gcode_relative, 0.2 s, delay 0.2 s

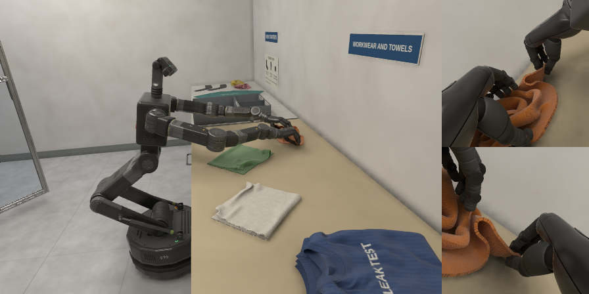R 827 -185 830, 61 0 -79, 79 0 61, 0, tips 14 36 126, 20 52 126, 4 50 127, -13 47 122, -28 49 110. L 792 -56 841, 41 -40 -82, -58 58 -57, 69, tips 15 -5 124, 21 -89 125, 4 -89 125, -12 -90 122, -27 -90 109. Base. Camera 261 -1694 1458, 8 92 -37, 99 -11 -6

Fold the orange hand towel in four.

T1 G91 G1 X0.8 Y0.4 Z-1.4
T2 G91 G1 X0.0 Y0.0 Z0.0 A0.0 B0.0 C0.0 S77.0
T2 M100 (thumb) 0.1 -1.0 -0.1
